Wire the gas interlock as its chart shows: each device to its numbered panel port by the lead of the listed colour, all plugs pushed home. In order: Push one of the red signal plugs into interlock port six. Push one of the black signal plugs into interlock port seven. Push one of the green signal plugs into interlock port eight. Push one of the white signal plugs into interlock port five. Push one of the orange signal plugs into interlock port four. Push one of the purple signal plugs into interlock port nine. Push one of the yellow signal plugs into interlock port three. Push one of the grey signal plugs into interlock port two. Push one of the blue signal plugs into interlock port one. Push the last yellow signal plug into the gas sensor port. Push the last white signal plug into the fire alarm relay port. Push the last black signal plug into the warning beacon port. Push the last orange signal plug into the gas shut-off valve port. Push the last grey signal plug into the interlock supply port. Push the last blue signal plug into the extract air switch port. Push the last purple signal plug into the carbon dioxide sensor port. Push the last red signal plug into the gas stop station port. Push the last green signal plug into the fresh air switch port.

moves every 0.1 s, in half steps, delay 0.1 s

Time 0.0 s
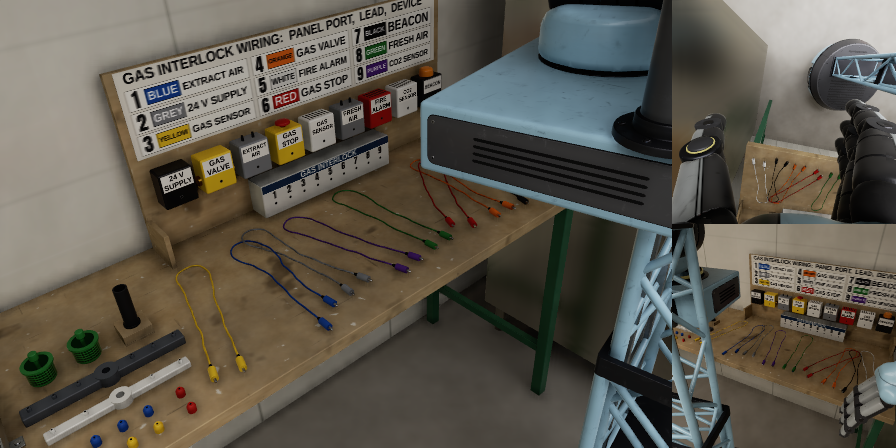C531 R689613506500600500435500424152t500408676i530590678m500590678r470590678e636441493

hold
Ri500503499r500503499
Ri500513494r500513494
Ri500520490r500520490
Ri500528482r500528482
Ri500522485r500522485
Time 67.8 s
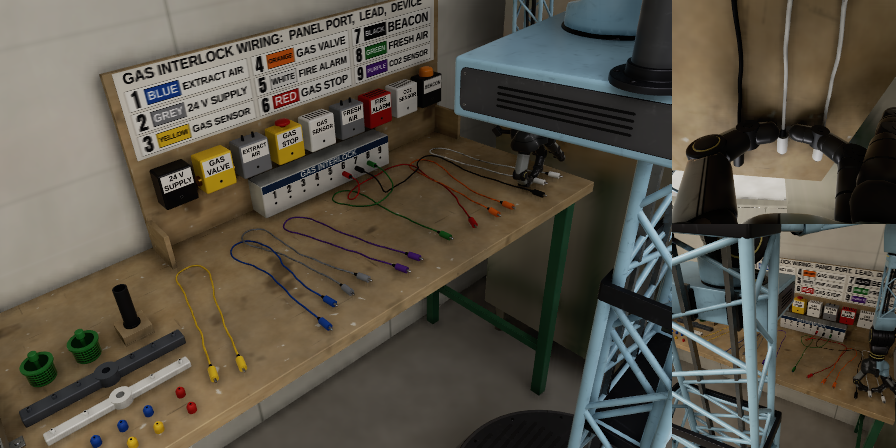C531 R619687592511599500565493576010t500483658i530624657m500516660r470625657e605503576

Rt500504500m500496500
Rm500496500
Rt500504500m500496500
Rt500501499m500497498
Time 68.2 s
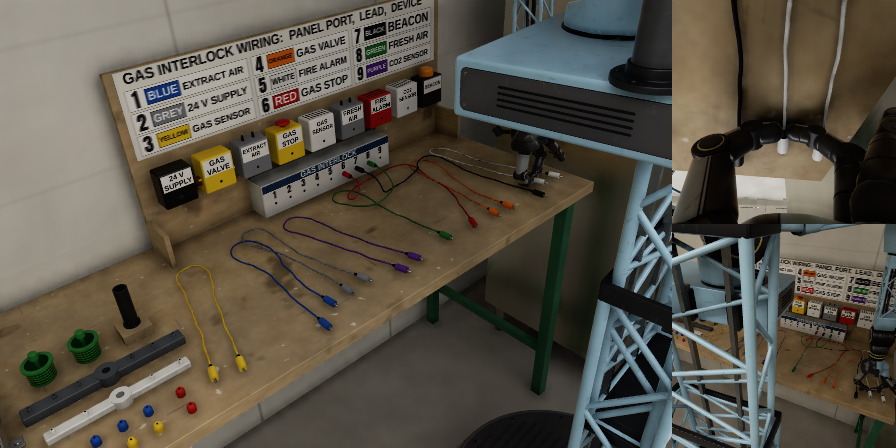C531 R619687592511599500565493576002t500487658i530624657m500512660r470625657e605503576

Rt500502498i500498502m500495497r500498502
Rt500502498i500497503r500497503
Ri500496503m500495498r500496503
hold
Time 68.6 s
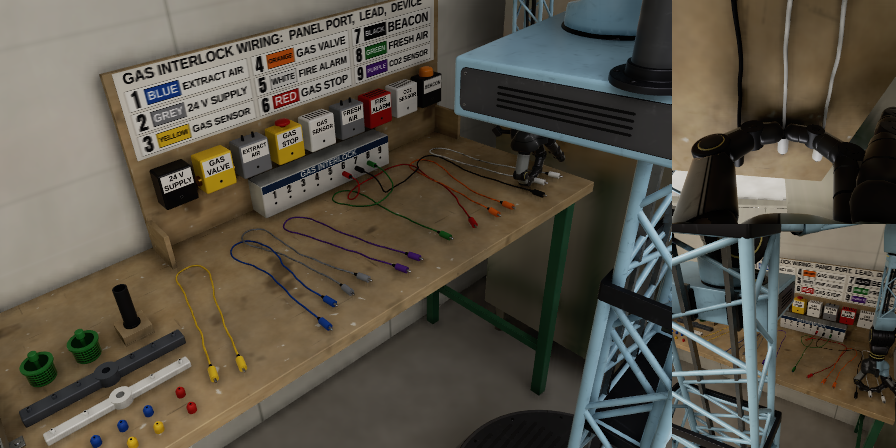C531 R619687592511599500565493576000t500487657i530622659m500511659r470622659e605503576

Ri500498501r500498501
Ri500496503r500496503
hold
hold
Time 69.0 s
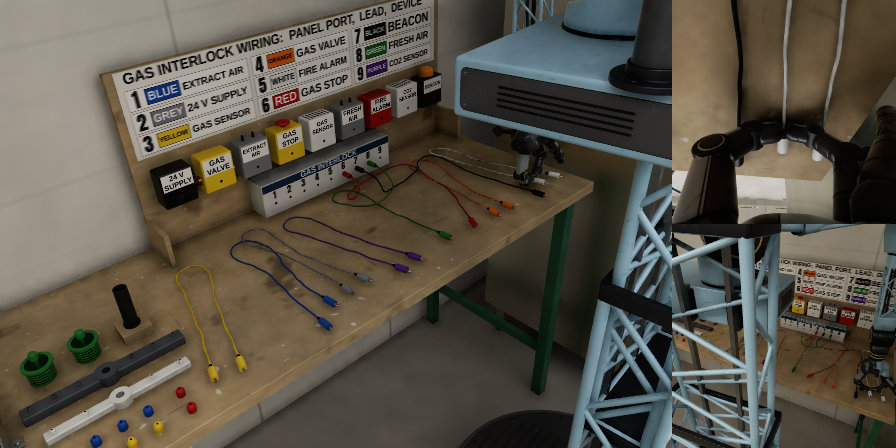C531 R619687592511599500565493576000t500487658i530618662m500510660r470618662e605503576

R500496500
R500490500
R500482500
R500474498
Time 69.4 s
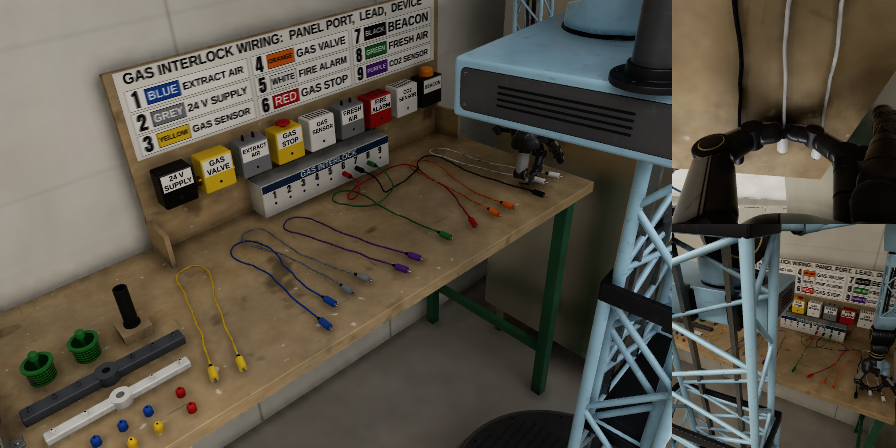C531 R619686592511599500565493576000t500487658i530616664m500510660r470616664e605503575

R500468498
R500466500
R500472500
R500480500
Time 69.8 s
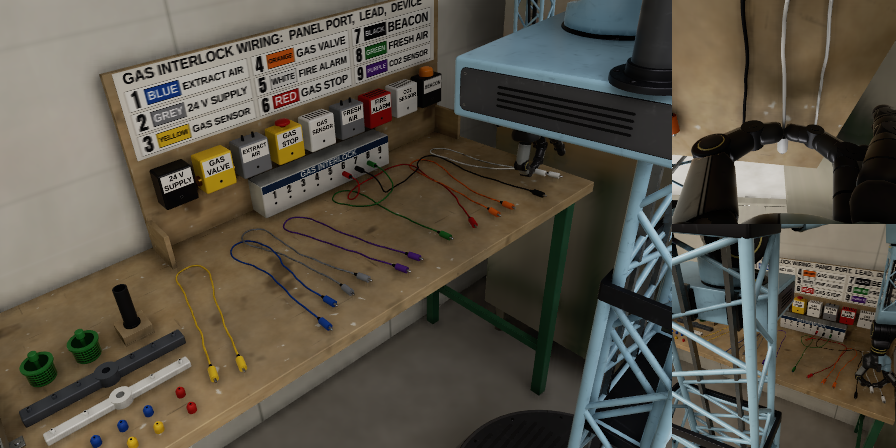C531 R619679592511599500564493576000t500487658i530616664m500510660r470616664e606497574

R500488498
hold
R500498500
hold
hold
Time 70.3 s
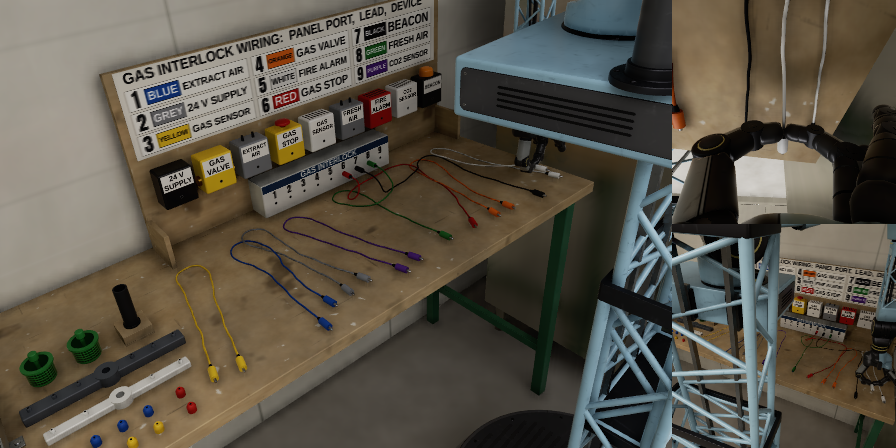C531 R619677592511599500564493576000t500487658i530616664m500510660r470616664e607494573

Ri500509492r500509492
hold
hold
Ri500503498r500503498
hold
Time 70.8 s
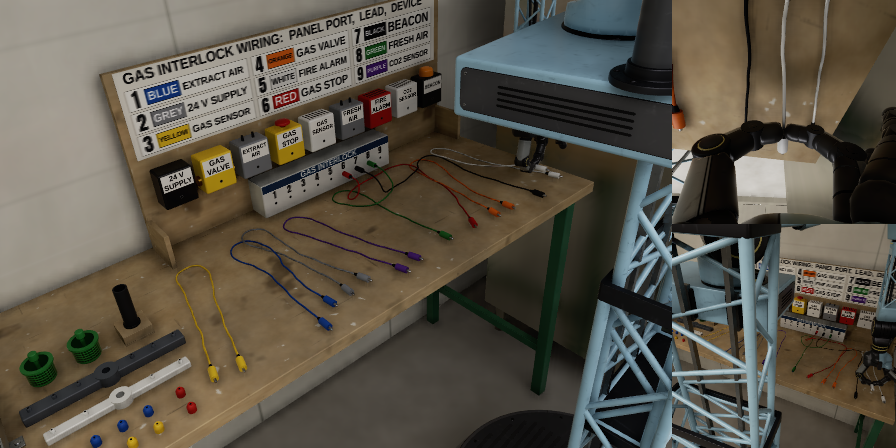C531 R619677592511599500565493576000t500487658i530624657m500510660r470624657e607494573

Ri500501499r500501499
hold
hold
hold
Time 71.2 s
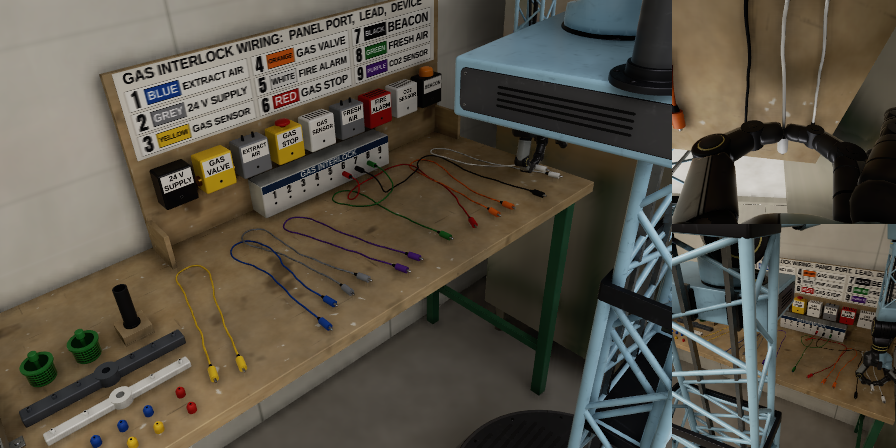C531 R619677592511599500565493576000t500487658i530625656m500510660r470625656e607494573

R494488499500488500500
R488476499500474500500
R475464497498458502500
R463460492496448502500
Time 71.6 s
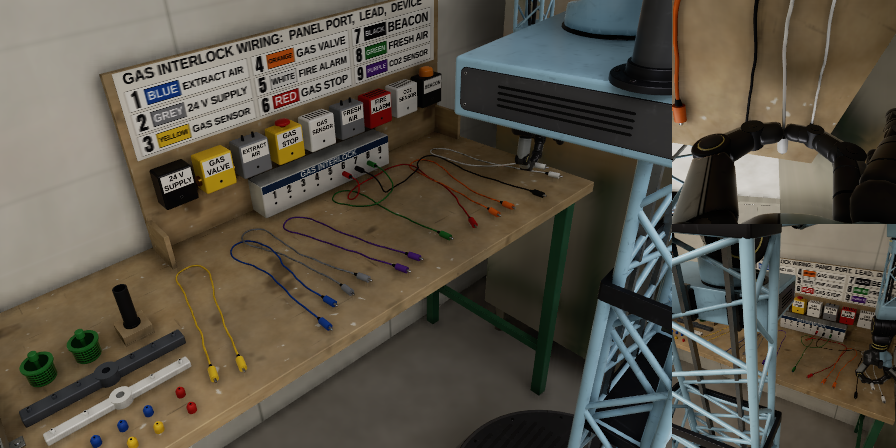C531 R618675592511599501557493582000t500487658i530626655m500510660r470626655e605491573

R449456492496438502500e474456487
R430456488496432502500e460454485
R414460486496428502500e448456484
R405466483496428500500e452466486
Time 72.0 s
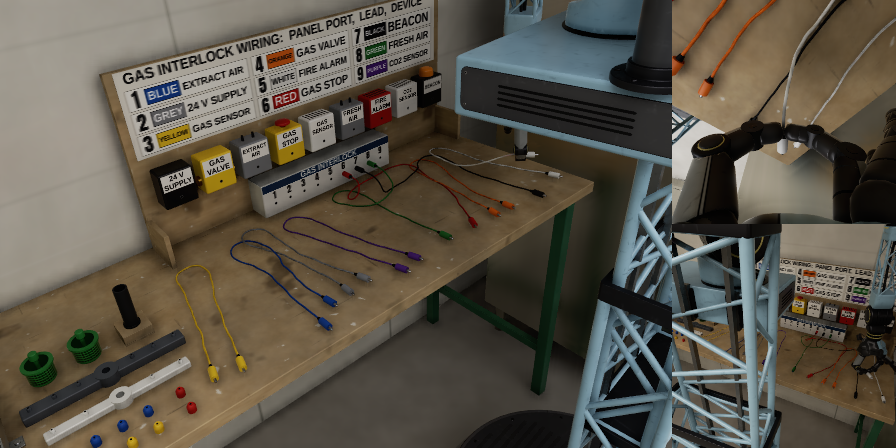C531 R607666590508600503517495598000t500487658i530626655m500510660r470626655e599482570

R395474483496430500500e458472487
R387478482496430500500e471480489
R380484478494428501500e483490494
R377490479494428501500e492500499
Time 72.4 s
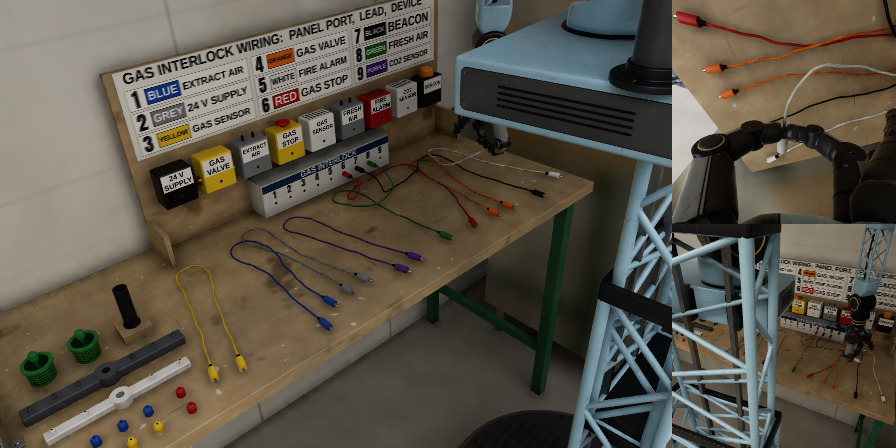C531 R585660586505600504464498593000t500487658i530626655m500510660r470626655e588476567

R373496479494430501500e486510502
R371500482496430500500e480518504
R371506482496430498500e475528509
R371510486496430498500
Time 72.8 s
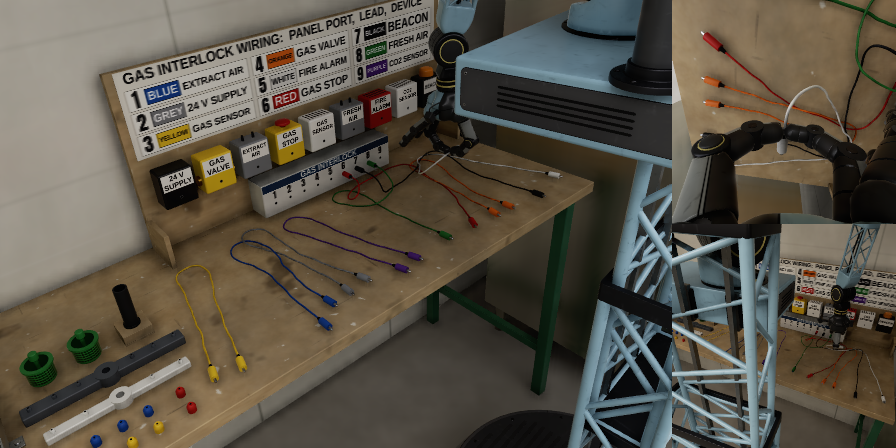C531 R559658582503600503422501562000t500487658i530626655m500510660r470626655e584477567

R374514487496430498500
R378520489496428498500
R382524492498428498500e457556509
R389526495498428498500e459560509
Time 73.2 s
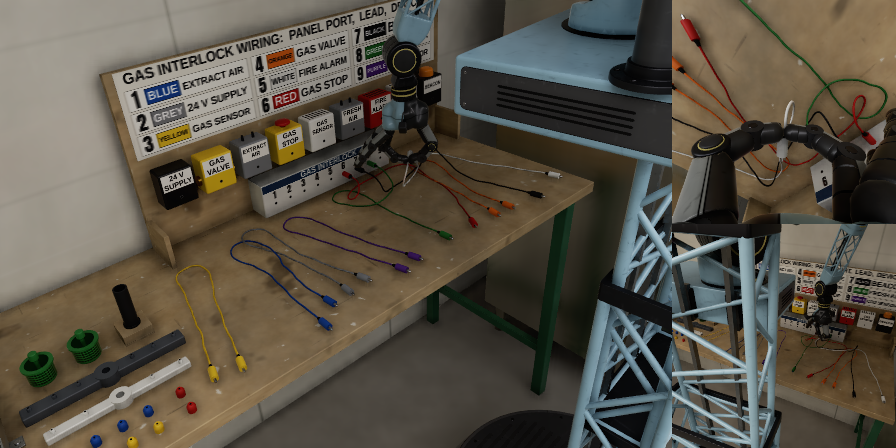C531 R532661579504600502401504515000t500487657i530626655m500510659r470626655e576486569

R399530500498428496500e454560506
R410532503500428496500e454560504
R422534507500432498500e462558503
R437536512500440498500e470554502
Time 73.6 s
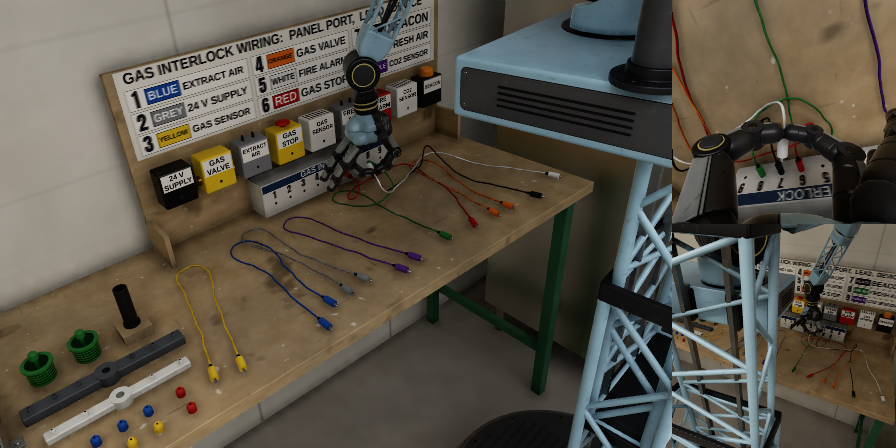C531 R510668579506600503408506462000t500487657i530626655m500509659r470626655e567499571

R454538516502460500500e476550501
R464538520502480500500
R476528519
R486520516500498502500
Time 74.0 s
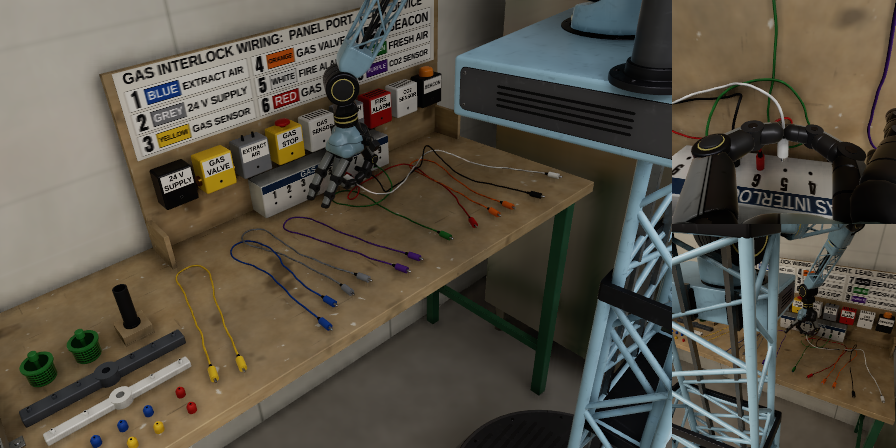C531 R500675582506600504424507435000t500487657i530626655m500509659r470626655e561511571

R491512511
R495510509
R495506507
hold
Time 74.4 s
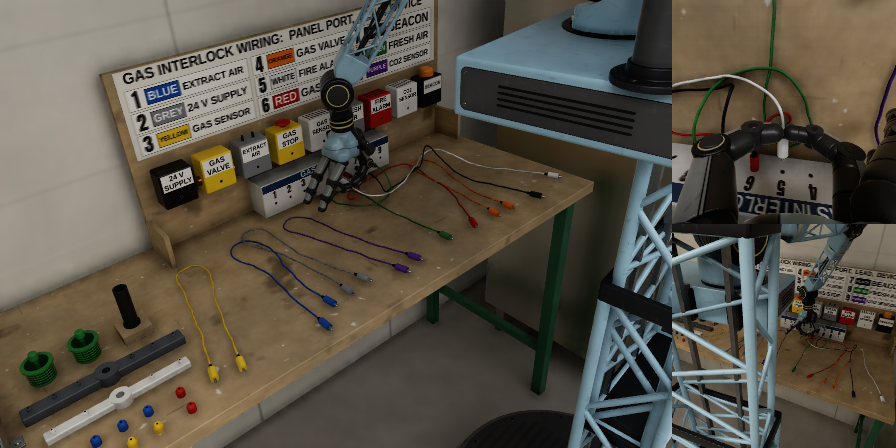C531 R497679584505600504425507435000t500487657i530626655m500509659r470626655e560515571

R500502500
hold
hold
hold
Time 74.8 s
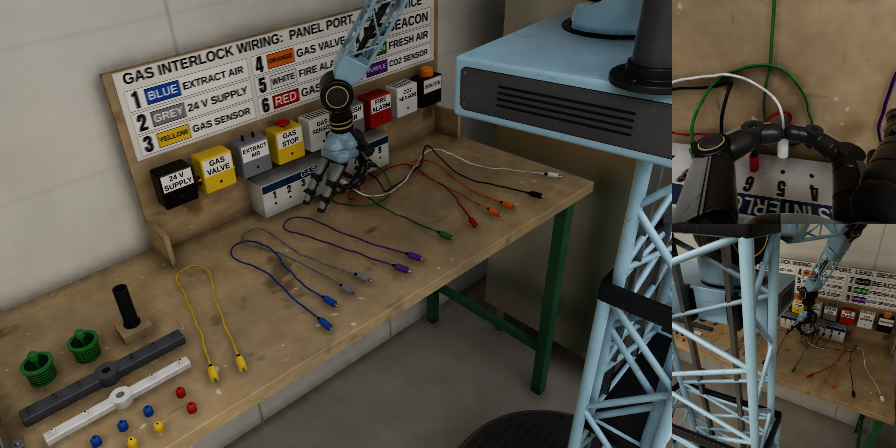C531 R497680585505600504425507435000t500487657i530626655m500509659r470626655e560516571

R495500507
R488502514
R482506518
R480506521
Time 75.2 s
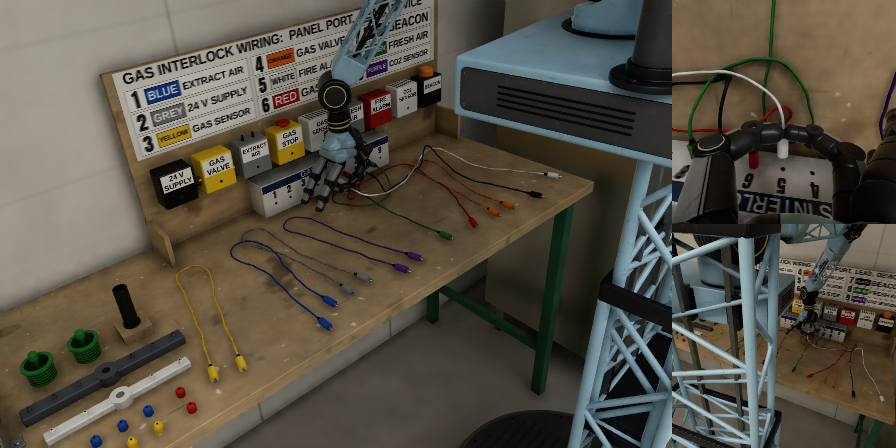C531 R495680587505600505425507435000t500487657i530626655m500509659r470626655e560517571

R482506518
R486504516
R491506511
R493506507
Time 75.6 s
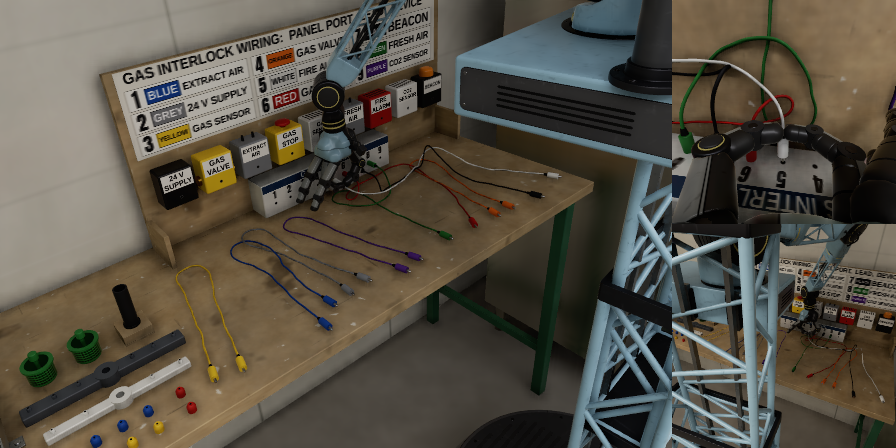C531 R492681590505600504425507435000t500487657i530626655m500510659r470626655e558521571

R495506507
R495504509
R497502506
R497500504
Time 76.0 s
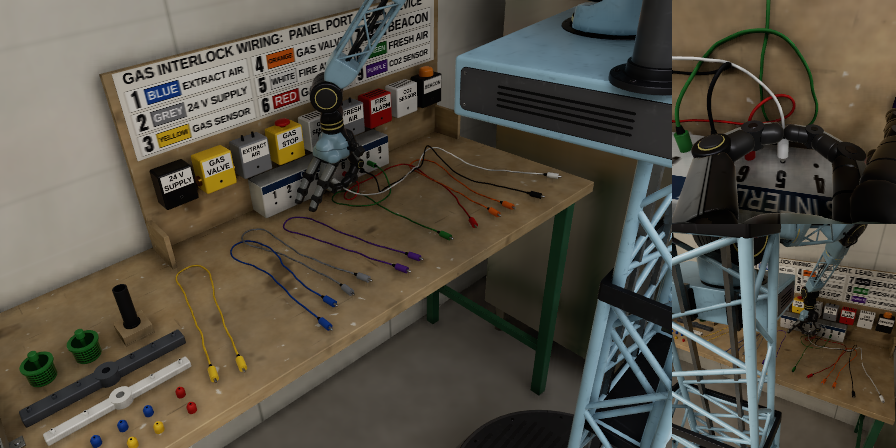C531 R491682591505600505424507435000t500488657i530626655m500510659r470626655e558522571

R498500504500498500500
R498500504
hold
hold
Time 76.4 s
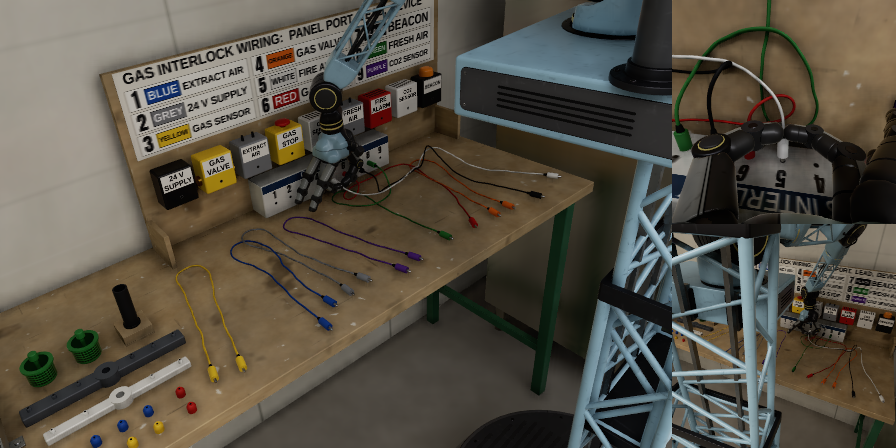C531 R491682592506600505425507435000t500488657i530626655m500510659r470626655e557522571

R496494502e508502503
R496488500
R496486498
R494486499
R492490501
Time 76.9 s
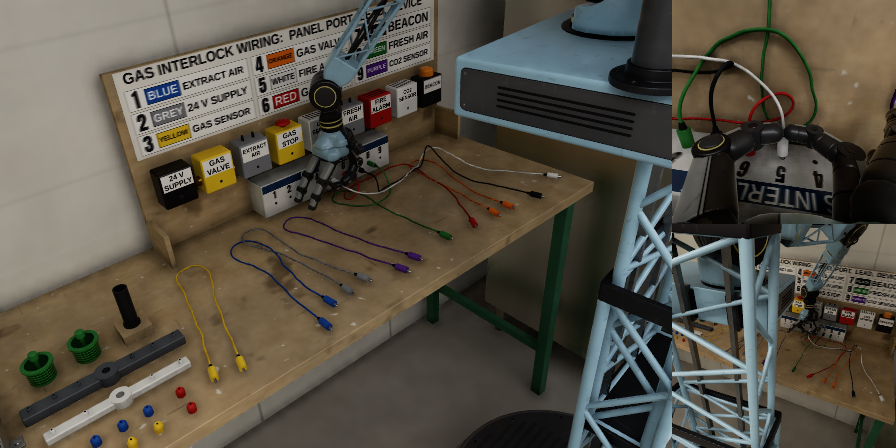C531 R490681591506600505425507434000t500487657i530626655m500510660r470626655e558521571

R493494505
R493496509
R491496511
R489496511
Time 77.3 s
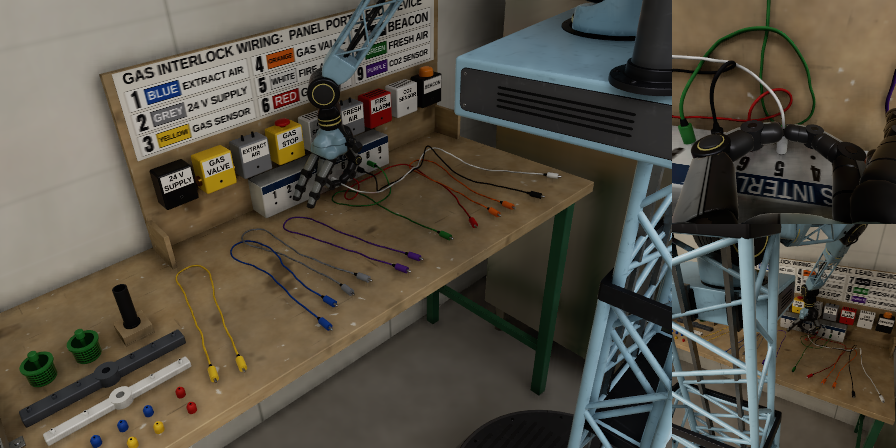C531 R490679592506600505425507434000t500487658i530626655m500510660r470626655e558521571

R487496512
Rr500498502
Rr500496504
Rr500496504
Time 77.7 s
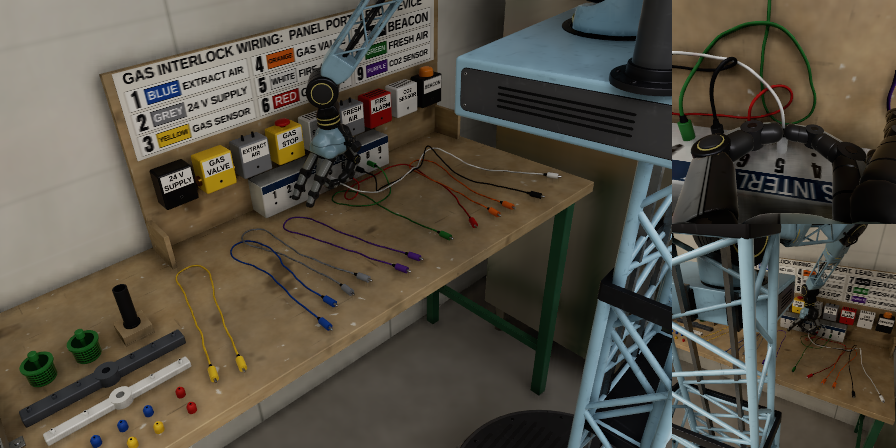C531 R489679593505600505425507434000t500487658i530626655m500510660r470625656e558521571

Rr500496504
R493498509
hold
hold
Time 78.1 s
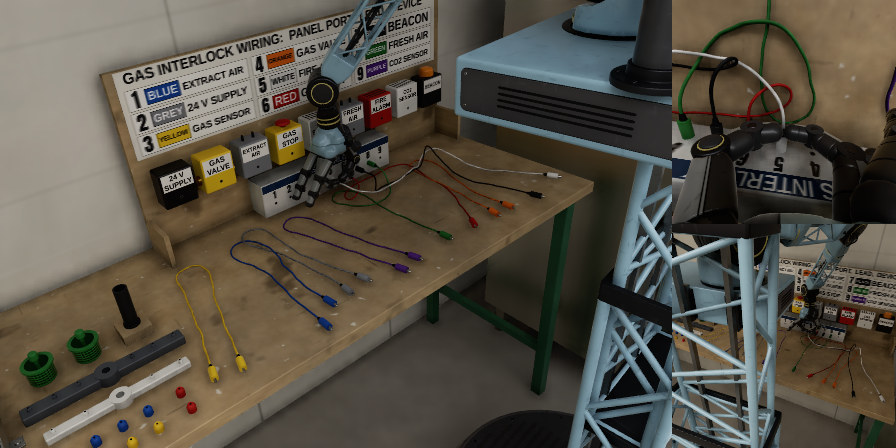C531 R489679593505600505426507434000t500486658i530626655m500510660r470623658e558521571

hold
R495498509
hold
R495500511
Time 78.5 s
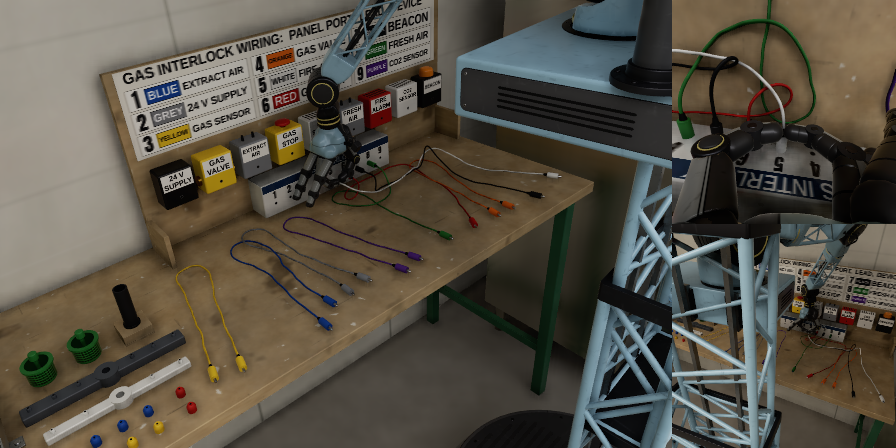C531 R489679593505600505426507433000t500486658i530626655m500510660r470623659e558521571

R493500511
hold
hold
R498500504
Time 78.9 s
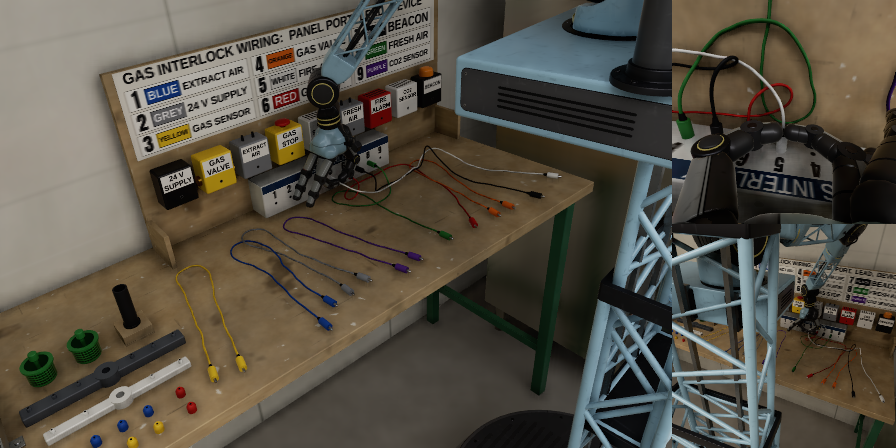C531 R489679593505600505426507433000t500486658i530626655m500510660r470623659e558521571

R500498500
R502500498
Rr500507494
hold
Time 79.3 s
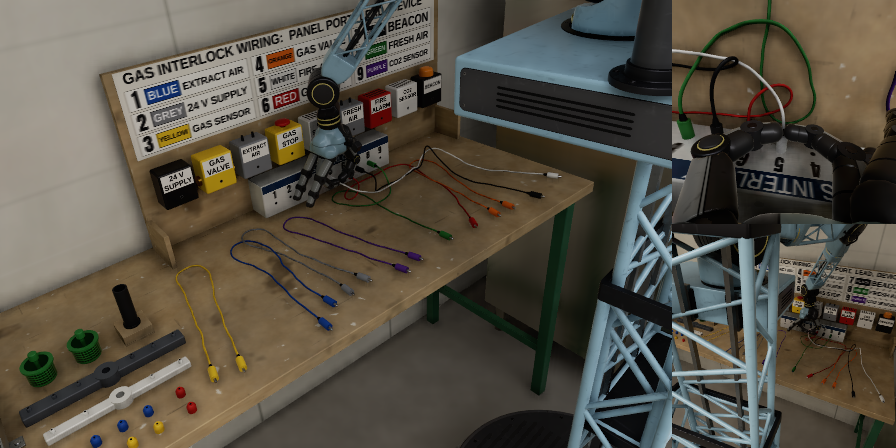C531 R489679592505600505426507434000t500486658i530626655m500510660r470622659e558521571

R500500500
Rr500504495
Rt500502499m500497499r500502498
Rt500501500m500499500r500500501
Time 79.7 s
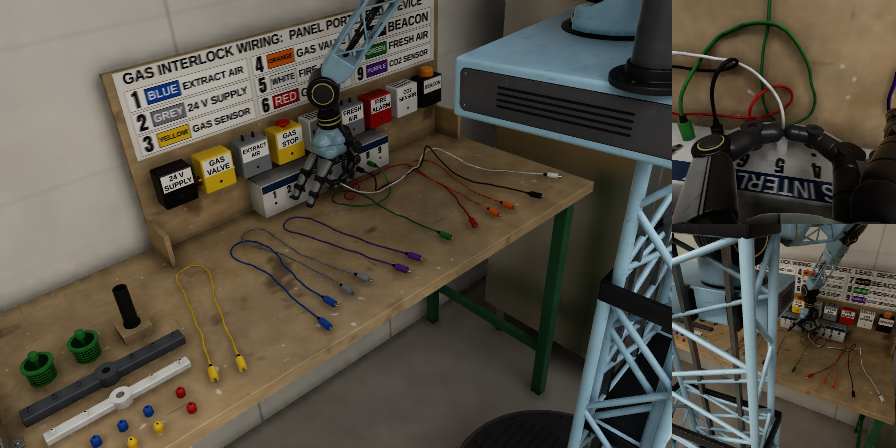C531 R489679592505600505425507434000t500487658i530626655m500510660r470628653e558521571

Rt500499500m500501500
hold
Rt500499500m500502500
Rt500498500m500502500r500498501
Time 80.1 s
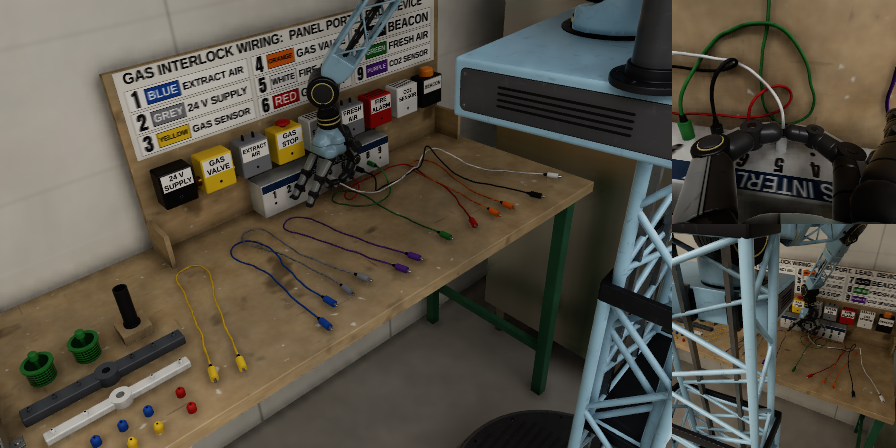C531 R489679592505600505425507434001t500486658i530626655m500510660r470628654e558521571

Rt500496500m500504500r500498501
Rt500495500i500500501m500505500r500498502
Ri500499501m500505500r500497503
Rr500497502
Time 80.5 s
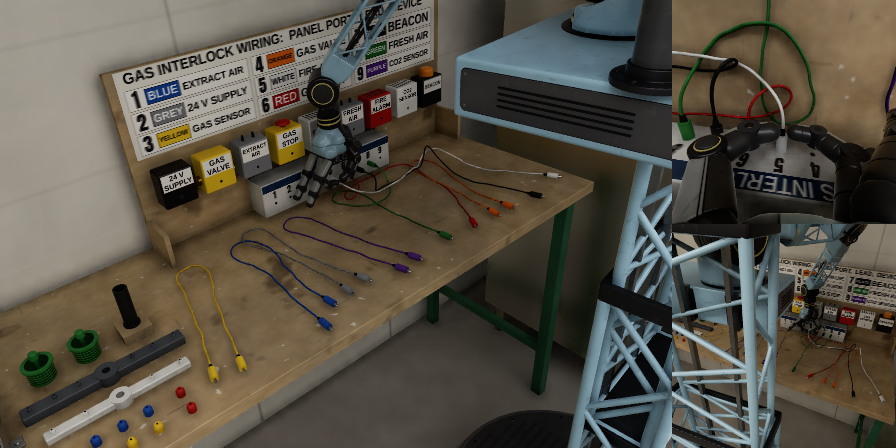C531 R489679592505600505425507434009t500482658i530627655m500515660r470623659e558521571

Rr500499500
Ri500500501r500501498
Rr500507494
Rr500504496
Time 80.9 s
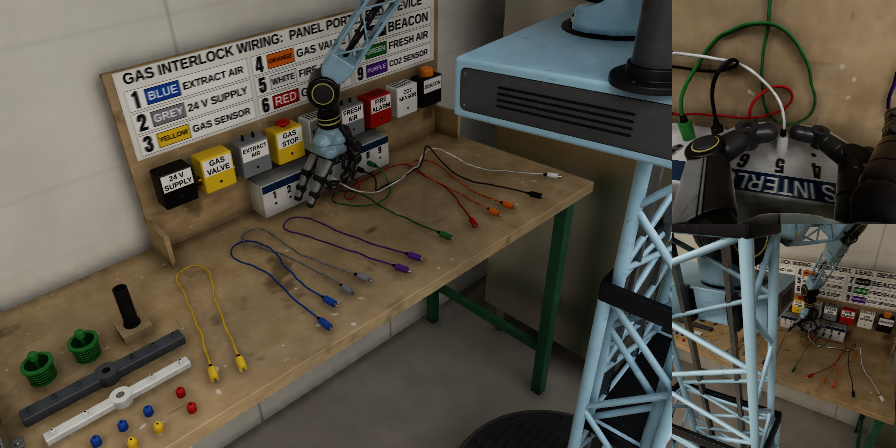C531 R489679592505600505425507434013t500481658i530625656m500517660r470621660e558521571

Rr500503497
Rr500503497
R500496498r500505496
R509482491r500505496
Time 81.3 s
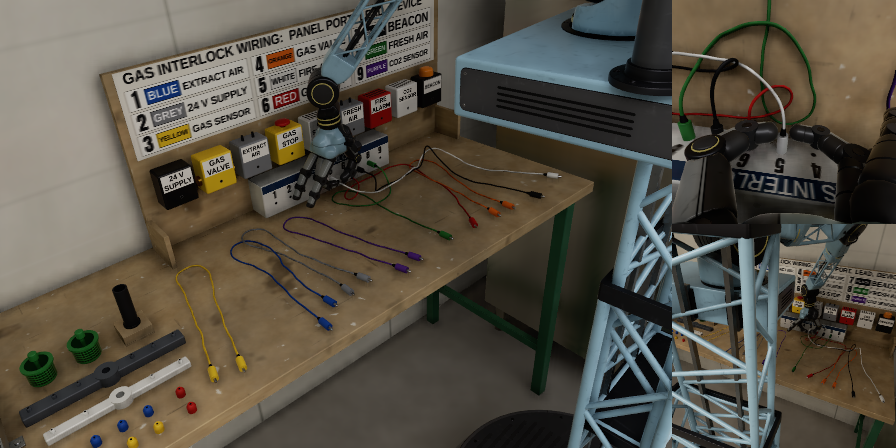C531 R489679592505600505425507434013t500481658i530625657m500517660r470625656e558521571

R518466482500504500500r500501499
R533454476500520500500r500497502e523446503
R545450470500540502500r500496503
R555452469500558502500r500498502
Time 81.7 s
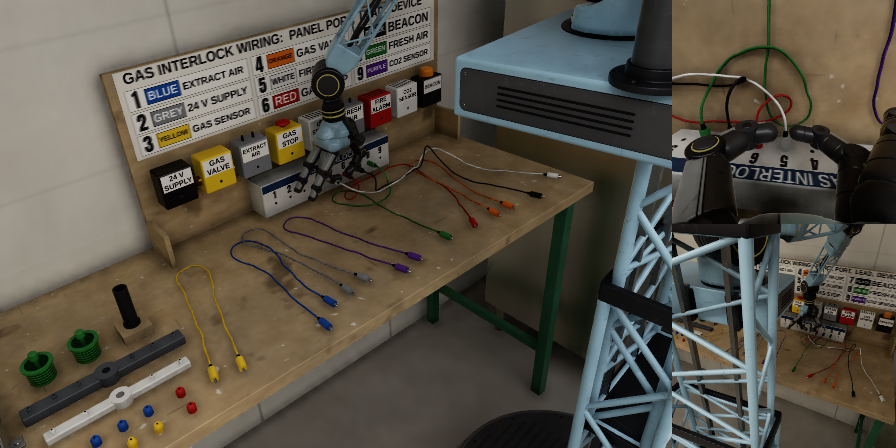C531 R494672588505600505419507442013t500481658i530625657m500517660r470626655e560513571

R563456468498570502500
R571460467498576502500e525430493
R577464468500578504500r500499501e525430491
R583470470502578504500e516432486
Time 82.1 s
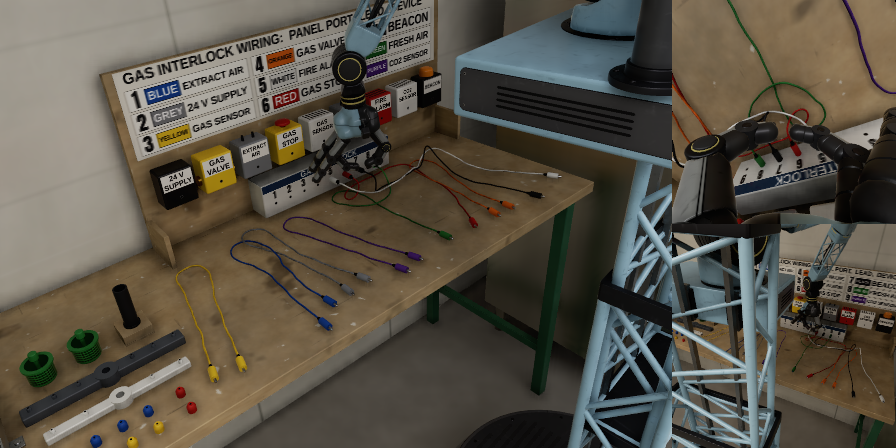C531 R507663582505600503401505489013t500481658i530625657m500517660r470625656e564497570

R587476467502576502500e510436483
R587482467502574502500
R589484471502574502500
R589488471502574500500
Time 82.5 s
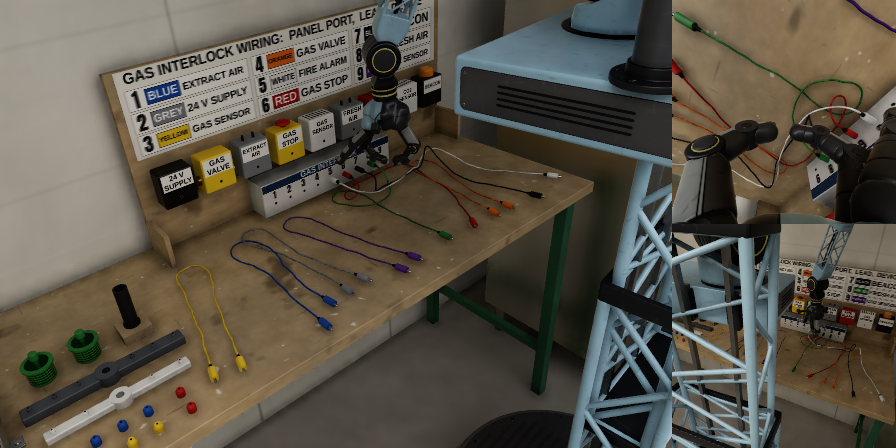C531 R526658575503600503410502544013t500481658i530625657m500517660r470625657e565482565

R589490469502574500500
R585496471502570500500
R581500472502566500500
R579502472502566498500
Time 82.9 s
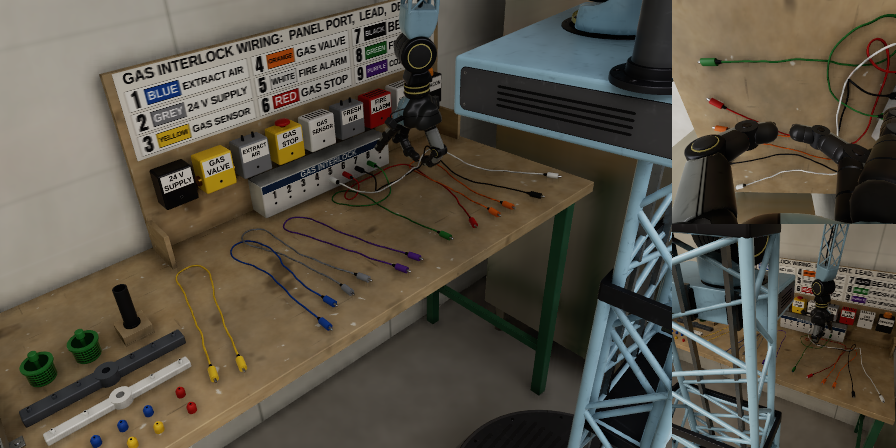C531 R544656569504600502445500584013t500481658i530625657m500517660r470625657e557473558

R583502472504570498500
R585506473504574498500
R583510474504576498500
R579514474503576496500
